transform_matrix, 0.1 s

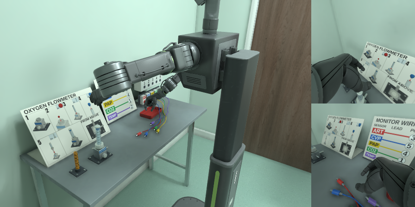R 423 -43 133, -15 54 -83, 97 25 -2, 14, tips 12 21 104, 13 58 105, 5 37 62, -8 34 56, -18 32 50. L 435 330 311, 58 -27 -77, -42 -91 0, 21, tips 13 -16 104, 13 -63 106, 5 -36 62, -8 -34 55, -18 -33 50. Base. Camera -386 964 736, 55 -73 -40, -80 -61 1
right matrix: -0.194 0.969 -0.151 0.423 0.806 0.246 0.539 -0.043 0.559 -0.017 -0.829 0.133; gripper: 0.014; thumb: 0.012 0.021 0.104; index: 0.013 0.058 0.105; middle: 0.005 0.037 0.062; ring: -0.008 0.034 0.056; little: -0.018 0.032 0.050
left matrix: 0.699 -0.419 0.580 0.435 -0.319 -0.908 -0.271 0.330 0.640 0.004 -0.768 0.311; gripper: 0.021; thumb: 0.013 -0.016 0.104; index: 0.013 -0.063 0.106; middle: 0.005 -0.036 0.062; ring: -0.008 -0.034 0.055; little: -0.018 -0.033 0.050
base: 0.000 0.000 0.000

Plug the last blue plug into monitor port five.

right matrix: -0.294 0.935 -0.196 0.404 0.776 0.354 0.522 -0.023 0.557 0.001 -0.830 0.082; thumb: 0.012 0.021 0.105; middle: 0.004 0.037 0.062
left matrix: 0.699 -0.419 0.580 0.435 -0.320 -0.908 -0.271 0.330 0.640 0.004 -0.768 0.311; index: 0.013 -0.063 0.105; middle: 0.005 -0.037 0.062
